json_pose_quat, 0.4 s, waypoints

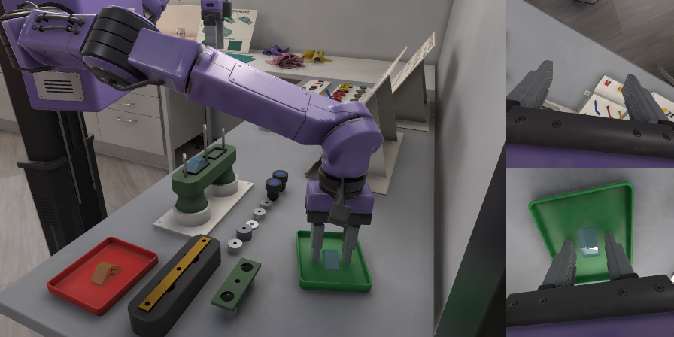R 635 -430 875, 0 0 -100, -100 -5 0, 40. L 345 98 1114, 0 0 -100, 0 100 0, 94. Base. Camera 546 -909 1269, -8 89 -46, 99 10 2
{"right": {"position": [0.635, -0.430, 0.875], "rotation": [0.001, -0.723, 0.691, -0.001], "gripper": 0.040}, "left": {"position": [0.345, 0.098, 1.114], "rotation": [0.000, 0.000, -1.000, 0.000], "gripper": 0.094}, "base": [0.000, 0.000, 0.000]}

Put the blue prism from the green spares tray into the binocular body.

{"right": {"gripper": 0.015}}
